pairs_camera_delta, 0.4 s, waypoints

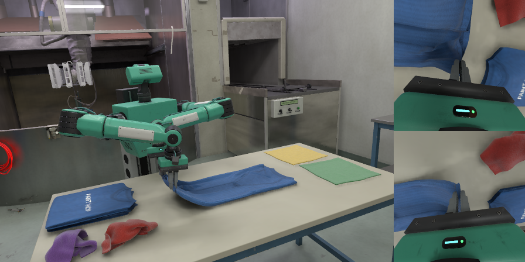R -96 220 1062, -2 96 26, -93 8 -35, 7. L -157 190 1205, 13 99 -4, -93 11 -34, 4. Base. Camera 1383, -7 -97 -23

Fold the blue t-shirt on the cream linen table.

R: position x=+30 y=-53 z=+1 rotation rx=-2.1 ry=-1.2 rz=+5.9 grip=-2 | L: position x=+29 y=-53 z=+1 rotation rx=-2.1 ry=-1.2 rz=+5.5 grip=-1 | base forward=+0 left=+0 turn_left=+0.0
